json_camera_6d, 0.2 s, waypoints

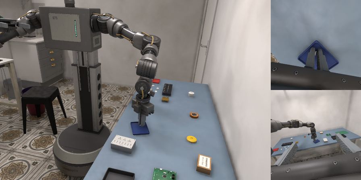R -595 -323 943, 92 25 -31, -37 26 -89, 110. L 32 166 944, -4 91 41, 66 33 -67, 8. Camera 549, 4 -91 -40
{"right": {"position": [-0.595, -0.323, 0.943], "rotation": [0.144, -0.931, -0.335, -0.375, 0.262, -0.889], "gripper": 0.110}, "left": {"position": [0.032, 0.166, 0.944], "rotation": [0.748, -0.246, 0.616, 0.662, 0.327, -0.674], "gripper": 0.008}}

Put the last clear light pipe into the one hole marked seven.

{"right": {"position": [-0.595, -0.323, 0.943], "rotation": [0.144, -0.931, -0.335, -0.375, 0.262, -0.889], "gripper": 0.110}, "left": {"position": [0.032, 0.160, 0.941], "rotation": [0.760, -0.240, 0.604, 0.649, 0.332, -0.685], "gripper": 0.009}}
